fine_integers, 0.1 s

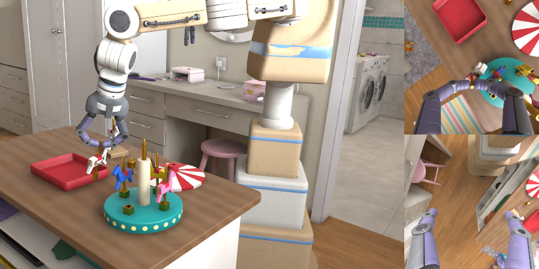R 363 -186 1093, 0 0 -100, 0 100 0, 126, tips 0 -74 146, 0 74 147. L 447 532 875, 27 -17 -95, -87 -47 -16, 2, tips 0 10 129, 0 -9 130. Base. Camera 106 1318 1177, 12 -95 -30, -99 -14 5
36315,-18554,109333,-1,-31403,11,12610,0,-7438,14612,0,7365,14673,44736,53160,87507,26423,-16212,4978,249,0,1009,12942,0,-900,12980,0,0,0

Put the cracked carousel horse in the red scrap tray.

36309,-18513,109334,-3,-31405,24,12610,0,-7436,14613,0,7361,14675,44711,53158,87487,26404,-16213,4992,0,0,635,12757,0,-329,12706,917,-528,-503
